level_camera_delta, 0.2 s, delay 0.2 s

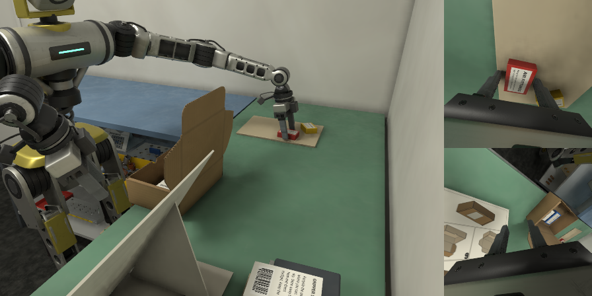R -232 337 533, 32 89 32, -39 -18 90, 40. L 251 485 1137, 21 97 -12, 49 0 87, 68. Base. Camera 511, 0 44 90, 100 0 0

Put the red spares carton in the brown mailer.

R500500500 L500500500500500500474 B500500500
